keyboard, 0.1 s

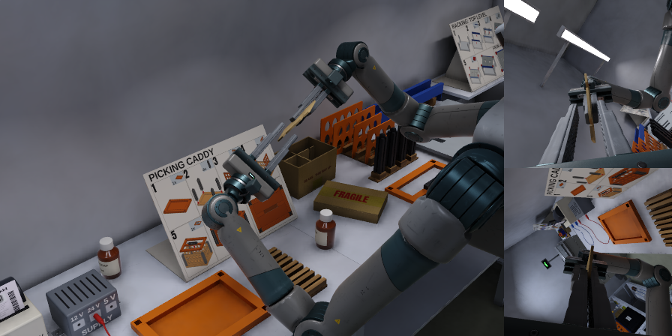R 98 604 1315, -62 40 -67, 71 66 -25, 3. L 65 606 1235, 60 -39 70, 72 65 -26, 30. Base. Camera 985, -1 49 87, 100 3 0

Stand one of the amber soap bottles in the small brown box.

R> d6 f2 w14 i3 x3 L> a25 f7 s5 k4 q4 l2
